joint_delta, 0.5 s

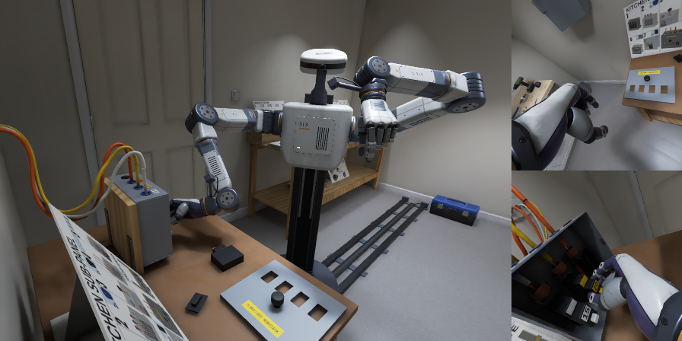R joints 99 32 -140 91 -138 99 39, 630 -417 90, 81 -48 -35, -50 -86 1, 18, tips 14 28 124, 23 61 125, 6 61 125, -10 43 56, -22 42 51. L joints 127 39 -100 107 85 -86 77, 537 142 340, 1 0 -100, -98 -17 -1, 26, tips 15 -19 125, 15 -75 125, 6 -43 74, -10 -40 66, -22 -39 59. Torso joints 636. Base. Camera 1223 20 497, -92 -22 -32, -25 97 4

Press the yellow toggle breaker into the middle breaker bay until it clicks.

R502500501513498513509502t501498500i500503500m500503501r500500500l500500500 L500502500502500500500501t500500500i500500500m500500500r500500500l500500500 B500500500
